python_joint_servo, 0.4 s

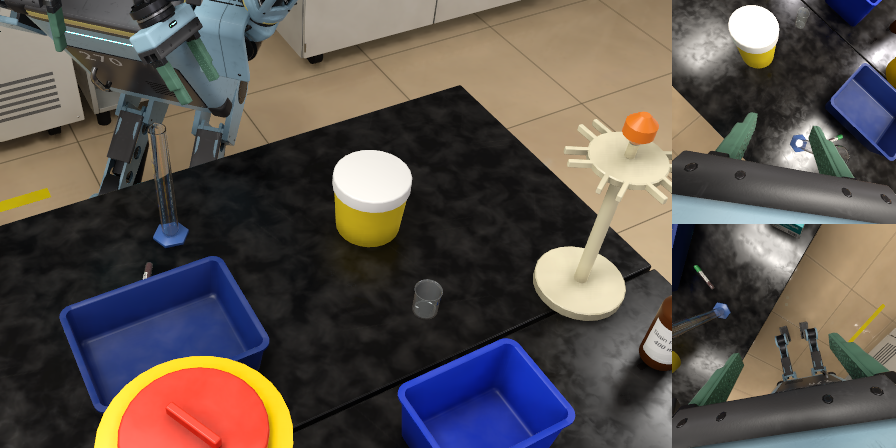R joints 166 2 -84 66 -53 112 -106, 431 25 348, 0 0 -100, 0 -100 0, 110. L joints 21 145 47 117 122 -104 -50, 383 296 285, 12 54 -84, 98 -21 0, 68. Torso joints 298. Camera 1399 789 1101, -68 -16 -71, -28 96 5
right.servo_j([2.890, 0.042, -1.460, 1.156, -0.922, 1.948, -1.857])
right.gripper.move(0.110)
left.servo_j([0.375, 2.539, 0.824, 2.051, 2.132, -1.814, -0.867])
left.gripper.move(0.068)
torso.move(0.298)

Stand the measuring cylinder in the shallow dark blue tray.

left.servo_j([0.361, 2.540, 0.896, 2.117, 1.995, -1.741, -1.048])
